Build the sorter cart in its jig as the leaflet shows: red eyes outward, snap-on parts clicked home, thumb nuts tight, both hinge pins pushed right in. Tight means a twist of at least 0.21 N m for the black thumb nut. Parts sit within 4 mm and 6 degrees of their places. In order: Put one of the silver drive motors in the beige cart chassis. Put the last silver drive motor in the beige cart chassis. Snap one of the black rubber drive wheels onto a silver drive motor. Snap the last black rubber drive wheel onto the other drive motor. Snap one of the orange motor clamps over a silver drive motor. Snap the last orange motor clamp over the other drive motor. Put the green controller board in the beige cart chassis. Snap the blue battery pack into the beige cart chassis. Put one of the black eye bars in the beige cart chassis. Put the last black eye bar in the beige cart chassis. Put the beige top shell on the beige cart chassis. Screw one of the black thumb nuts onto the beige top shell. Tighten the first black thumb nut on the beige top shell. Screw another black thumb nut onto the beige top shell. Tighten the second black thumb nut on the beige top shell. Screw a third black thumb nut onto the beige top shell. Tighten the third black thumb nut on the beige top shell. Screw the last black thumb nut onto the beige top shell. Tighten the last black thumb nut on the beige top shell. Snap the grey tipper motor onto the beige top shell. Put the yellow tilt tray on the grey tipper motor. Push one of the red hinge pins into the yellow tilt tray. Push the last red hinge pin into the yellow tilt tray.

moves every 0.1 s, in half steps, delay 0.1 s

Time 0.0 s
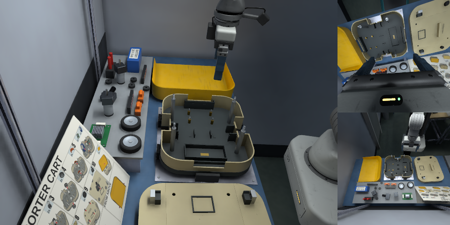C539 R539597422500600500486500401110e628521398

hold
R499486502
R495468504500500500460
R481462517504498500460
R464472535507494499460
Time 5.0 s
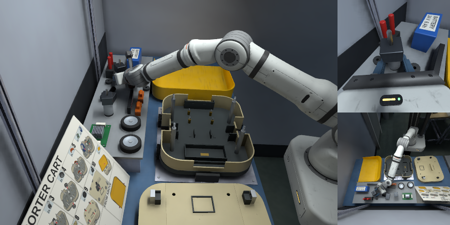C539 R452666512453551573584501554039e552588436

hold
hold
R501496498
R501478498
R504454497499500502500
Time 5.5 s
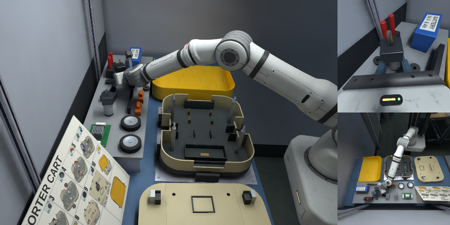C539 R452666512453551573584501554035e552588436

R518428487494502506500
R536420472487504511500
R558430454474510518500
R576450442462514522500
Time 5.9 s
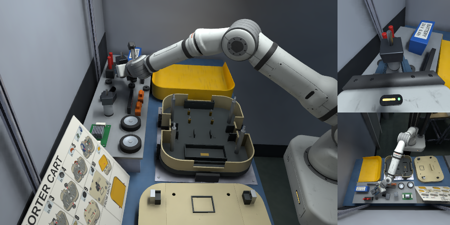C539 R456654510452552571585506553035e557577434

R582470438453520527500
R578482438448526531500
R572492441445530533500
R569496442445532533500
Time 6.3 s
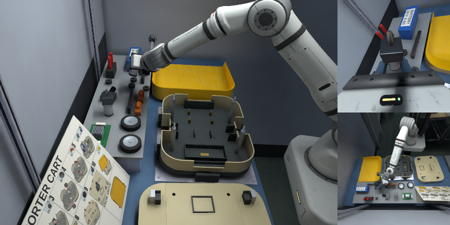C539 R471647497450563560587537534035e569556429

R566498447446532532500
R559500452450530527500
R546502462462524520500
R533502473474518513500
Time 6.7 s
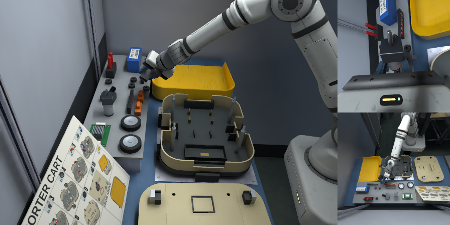C539 R484646487447571546579562496035e579546426

R518502485486510508500
hold
hold
hold
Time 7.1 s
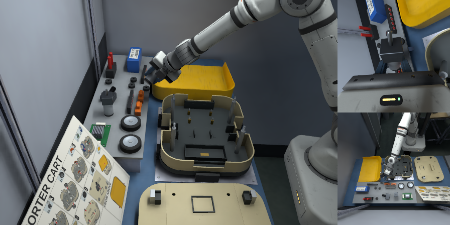C539 R488647483445573542573565482035e583543425

R503498499 B499500500
B492500500
B480500500
B467500500
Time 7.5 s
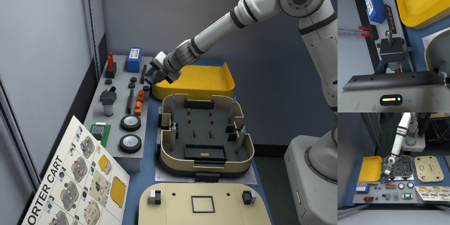C539 R489647483446573541574565482035e584543425

B458500500
B454500500
B455500501
B461500501
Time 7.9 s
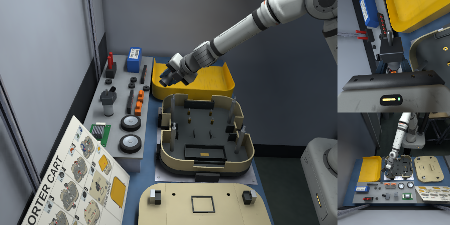C539 R506647481446573542573565482035e600543423

B471500501
B485500501
hold
R496502500501500498500
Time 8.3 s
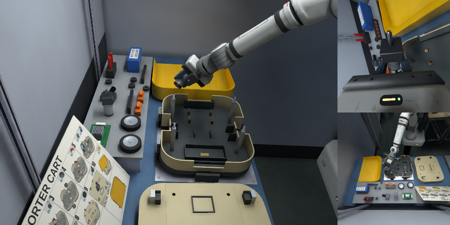C539 R518646479445573541573566482035e612543421

hold
hold
hold
hold
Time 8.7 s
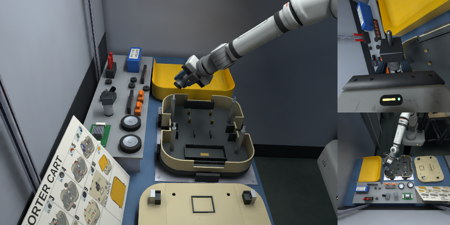C539 R518647479446573542574565482035e612543421

R512498491491506504500 B500500500
R525498480481514510500
R542500466466524515500
R551504458457532520500
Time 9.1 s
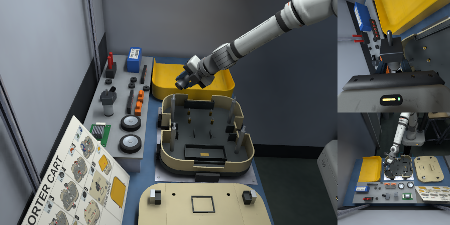C539 R520647477445574539571566474035e613542421

R560510451449538522500
R563512448445540520500
R564514446443542516500
R564518446442544514500
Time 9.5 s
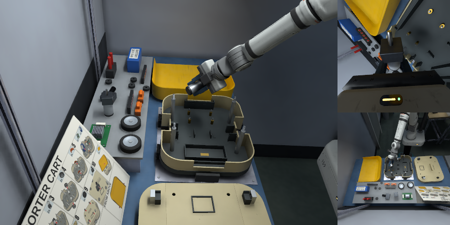C539 R531648468443577528549559436035e621536418

R566522443441544511500
R570528440443542507500
R575542439447538500500
R573556442453534494500
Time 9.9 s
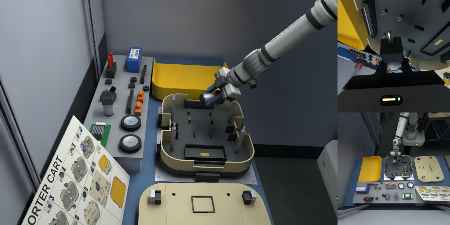C539 R544652456442581513520529406035e627533417

R558570454462526490500
R540576470473516487500
R519566486485506489500
R507546495
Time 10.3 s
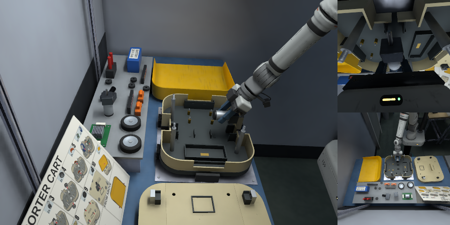C539 R556666447448586501501502400035e625535420

R504522497
hold
hold
R500498500
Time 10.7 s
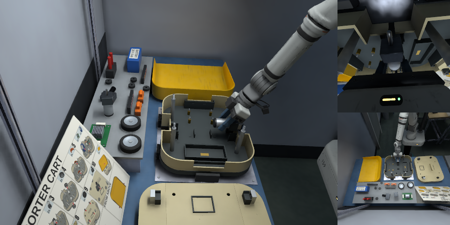C539 R557672446450587499501500400035e621538423

R500500500498500499500
R498500499497502498500
R497502496497502496500
R497510496
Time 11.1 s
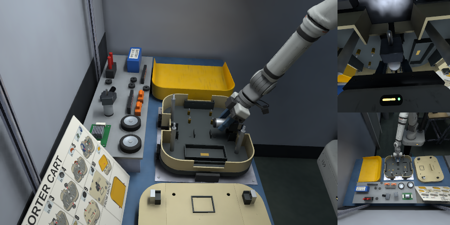C539 R557672446451587498500498400035e621538423

R501520498
R502524501
R504524500
R505522498
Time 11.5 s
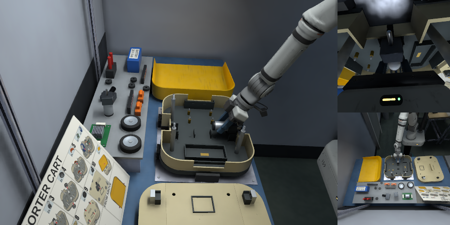C539 R557676446452588498500498400035e618540425

R505524498
R504522500
R503520499
R503518499
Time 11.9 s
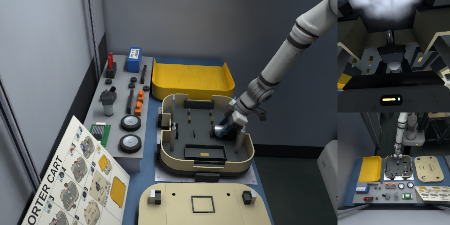C539 R557681446452588498500498400035e615544427

R501516498
hold
R503506499
hold
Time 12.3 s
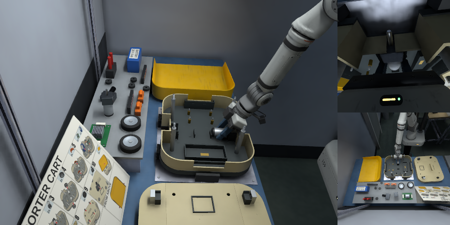C539 R557684446451587499500498400035e613545428

hold
R503508499498500499514
hold
hold
R500500500500500500500
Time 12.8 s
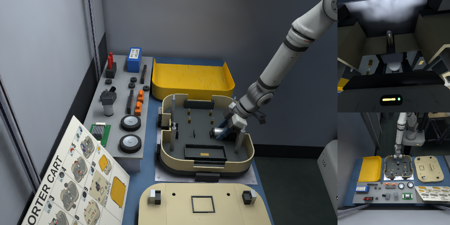C539 R558684446451587498500498400041e613546429

hold
R498500499500500500491
hold
hold
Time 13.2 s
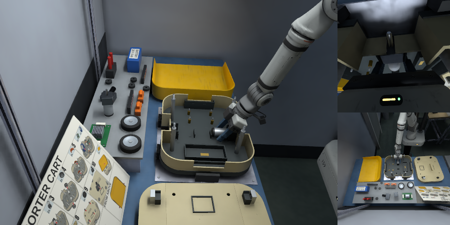C539 R558684446451587499500498400049e613546428

hold
R512482500500500500509
R522462501
R534440501
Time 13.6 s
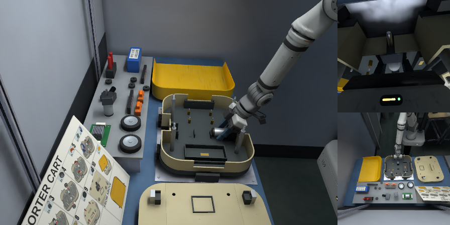C539 R558683446451587499500498400040e614545428

R534428501503500504510
R516412504509500509500
R491402509517500514500
R456400510525500516500
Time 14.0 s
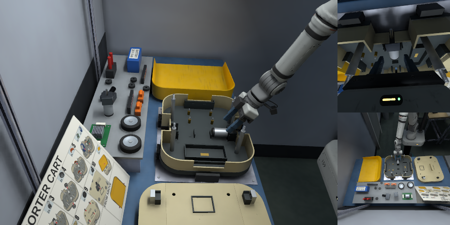C539 R564669446448586501500501400057e627534421

R431408509528498516500
R412420510525496512500
R402432512522498505500
R392444513520502502500
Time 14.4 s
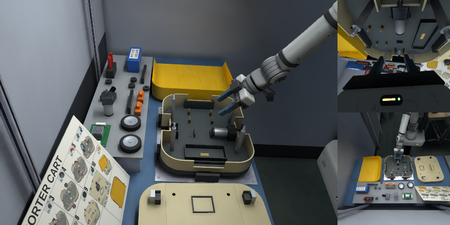C539 R551649448440578515500519402057e634529411

R386454512517504498500
R381464512514504496500
R383470513512504495500
R392480513507504495500
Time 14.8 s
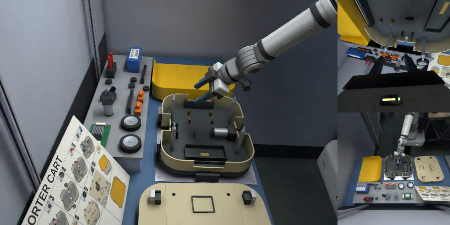C539 R528640451441576526498532405057e625532409

R404490513506504494500
R419498510501500494500
R430502507497498494500
R439506507491494495500
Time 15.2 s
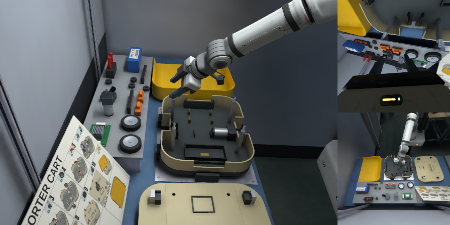C539 R507638453446578530498535406057e612539410

R442508505488492498500
R446510502483490502500
R450512500479488504500
R452512501477486508500
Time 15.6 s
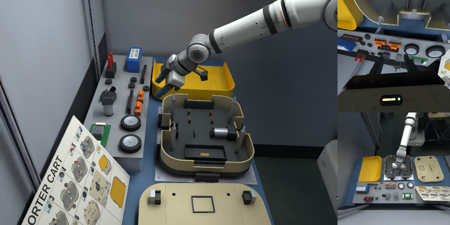C539 R495640454446582521504527404057e604547414

R450514500477484512500
R446516498476482519500
R443518500476482523500
R436524503476484530500
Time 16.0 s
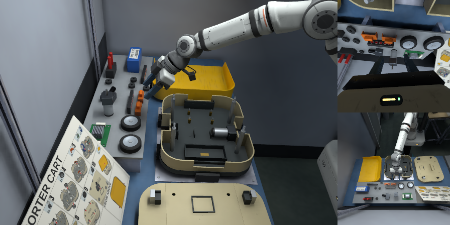C539 R484643453439579501513511402057e597555421

R431532505477488537500
R424544508480492539500
R422554512487496536500
R434554507493498526500
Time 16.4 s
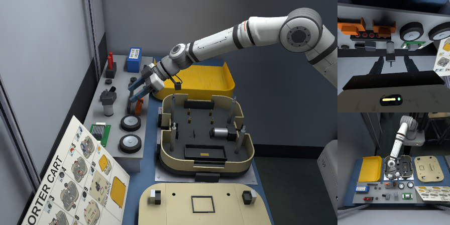C539 R470649454423561483521500402057e589570429

R453542501497500517500
R476520498
hold
R500500500
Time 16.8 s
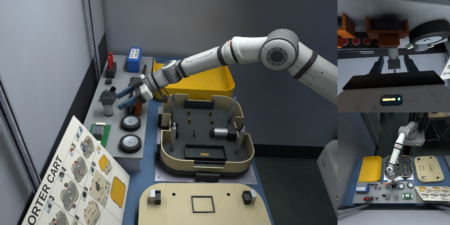C539 R459658455415550481522500402057e583584431

hold
R498502499
R486510497
R471518495500502500500
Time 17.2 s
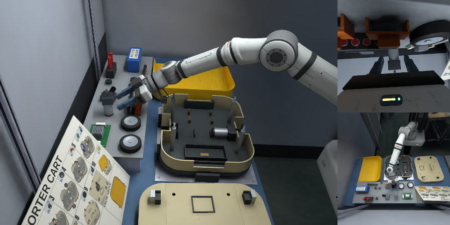C539 R459658455415550481521500402057e583584431

R460526494498504499500
R458524493
R463522493500502500500
R468518491
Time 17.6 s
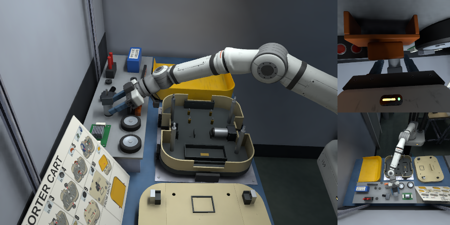C539 R451663454415550482520499402057e579594430

R480512496
hold
hold
hold
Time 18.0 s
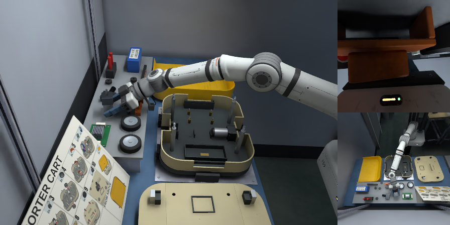C539 R447666453415550483520499402057e577601430

R498500499500500500460
R498500499500500500460
R498500499500500500460
R500500500500500500460
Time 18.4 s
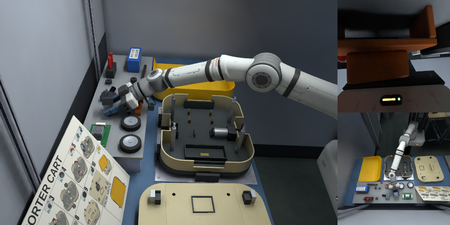C539 R447666453415550483519499402042e576602430

R500500500500500500462
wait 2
R502496501
R503478499
R510454499499498497500
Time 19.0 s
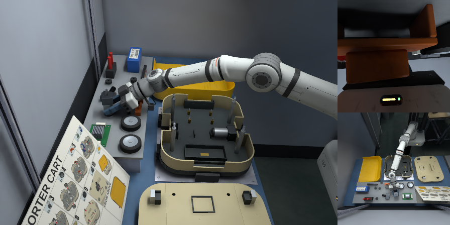C539 R447666453415550483519499402035e576602430

R536432493498492492500
R568428490494486485500
R596444485489476471500
R612466480487470454500
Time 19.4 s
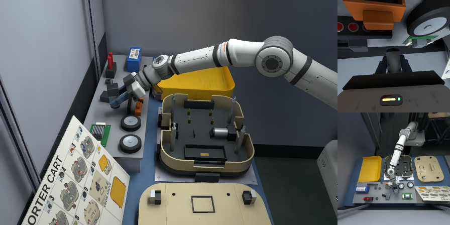C539 R456653452421556476526495404035e580589430

R615488482490472440500
R613498485495476431500
R610504488500484427500
R608508491506490423500
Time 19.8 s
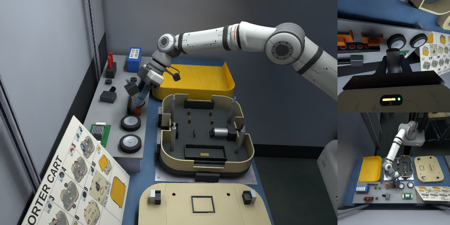C539 R479651448457580459537475411035e586579432

R606512495515498424500
R603514496523502426500
R599514498531508428500
R597516499536510431500
